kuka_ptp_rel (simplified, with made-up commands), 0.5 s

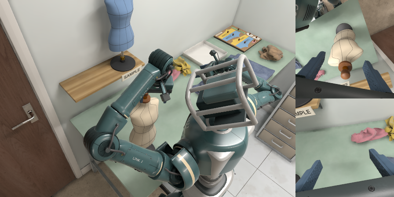R joints 138 112 -112 142 -103 73 27, 373 -361 366, 76 11 -65, 13 -99 -1, 100. L joints 145 40 -80 106 -39 110 -138, 255 136 577, 14 -6 -99, 64 77 5, 80. Torso joints 461. Base. Camera -131 559 1201, 47 -48 -74, -68 -73 4

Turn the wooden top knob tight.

R: PTP_REL {A1 0.02, A2 -0.02, A3 0.02, A4 0.06, A5 -0.01, A6 0.03, A7 0.06}
L: PTP_REL {A1 0.98, A2 1.47, A3 1.30, A4 1.25, A5 1.42, A6 0.46, A7 1.09}
